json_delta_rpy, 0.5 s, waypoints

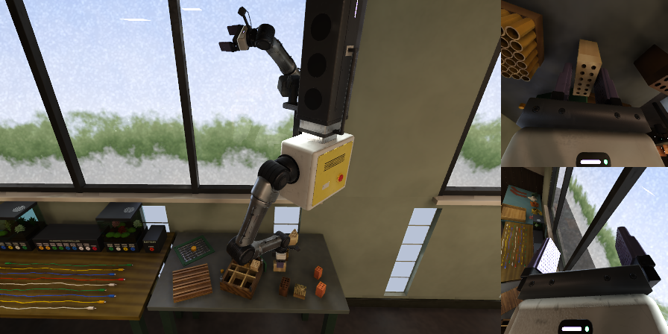R 400 175 1212, 90 44 -1, 36 -72 59, 94. L 104 81 61, 0 0 -100, -71 70 0, 39. Base. Camera -566 891 1189, 67 -59 -44, -66 -75 0

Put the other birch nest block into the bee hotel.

{"left": {"position": {"x": 0.1, "y": 0.4, "z": 0.4}, "grip": 0.00}}
